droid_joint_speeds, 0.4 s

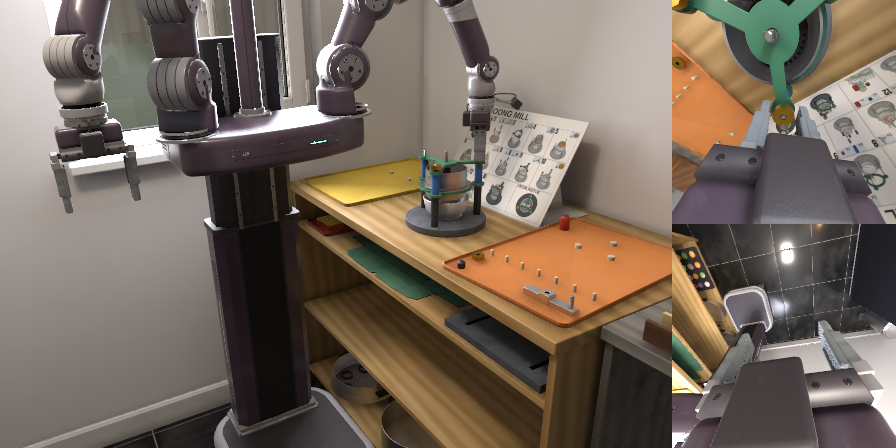R joints 43 -2 33 113 0 36 -43, 273 -389 300, 0 0 -100, 0 -100 0, 94. L joints 80 25 34 95 1 26 145, 125 558 191, 1 1 -100, -72 70 0, 38. Torso joints 873. Base. Camera 1229 -448 572, -83 42 -36, 47 88 -5

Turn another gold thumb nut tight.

[0.00, 0.00, 0.00, 0.00, 0.00, 0.00, 0.00, 0.00, 0.00, 0.00, 0.00, 0.00, 0.00, 0.00, 0.00, 1.00, 0.000, 0.000, 0.000, 0.000]
